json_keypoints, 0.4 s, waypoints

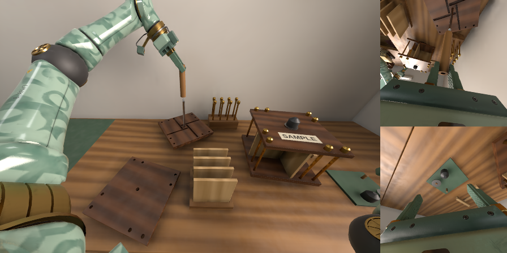R 697 -323 903, 34 -1 -94, 1 100 -1, 110. L 636 388 1100, 33 -48 -81, 82 57 0, 21. Base. Head 36 37. Camera 218 51 1214, 65 47 -60, 58 -81 0
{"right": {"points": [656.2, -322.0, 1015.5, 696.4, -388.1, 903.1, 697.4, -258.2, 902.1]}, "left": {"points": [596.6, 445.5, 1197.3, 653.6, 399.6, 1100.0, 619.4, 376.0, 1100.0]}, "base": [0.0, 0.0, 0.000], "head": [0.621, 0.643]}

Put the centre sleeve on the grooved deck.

{"left": {"points": [597.5, 444.3, 1185.0, 645.8, 392.3, 1087.8, 629.2, 381.0, 1087.6]}, "base": [0.0, -0.1, 0.000]}
